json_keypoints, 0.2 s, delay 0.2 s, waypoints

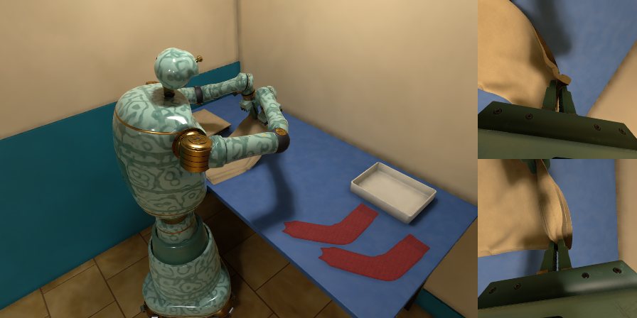R 559 62 975, 32 19 -93, 92 16 35, 5. L 540 192 974, 28 1 -96, 93 24 28, 8. Base. Camera -166 -1036 1778, 35 72 -61, 89 -46 -4
{"right": {"points": [520.9, 39.3, 1086.6, 547.1, 60.0, 970.7, 570.4, 64.1, 979.4]}, "left": {"points": [505.8, 191.1, 1088.8, 552.6, 195.4, 977.6, 526.9, 188.9, 969.9]}, "base": [0.0, 0.0, 0.000]}

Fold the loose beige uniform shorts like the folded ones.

{"right": {"points": [501.0, 36.2, 1136.0, 532.7, 57.8, 1021.8, 551.0, 60.9, 1029.3]}, "left": {"points": [487.6, 185.3, 1143.2, 533.7, 189.7, 1031.8, 510.4, 183.8, 1024.7]}, "base": [0.0, 0.1, 0.000]}
